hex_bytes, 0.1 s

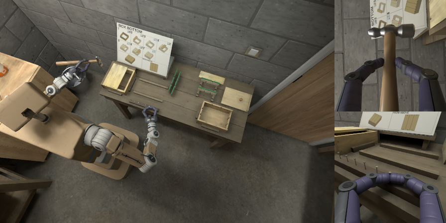R -150 1358 491, -16 14 98, 99 0 16, 0, tips 0 -7 130, 0 6 131. L -582 1175 762, 71 0 70, 0 100 0, 15, tips 0 15 145, 0 -17 146. Base. Camera 1385, -1 95 31, 100 1 0

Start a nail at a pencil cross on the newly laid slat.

8488047F9800800800FFF800800800800800800800800800800800800FEA800800800800800800800800800
